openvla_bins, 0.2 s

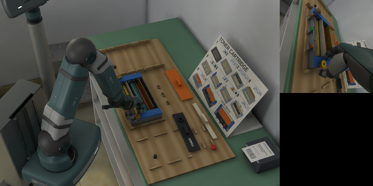R -11 103 1741, 26 75 61, 37 -66 66, 43, tips 16 19 124, 23 77 125, 6 77 125. Base. Camera 1386, 0 -71 -71

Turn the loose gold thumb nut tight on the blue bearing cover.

128 128 128 128 128 128 99 128 123 129 128 130 129 128 130 129 128 128 128
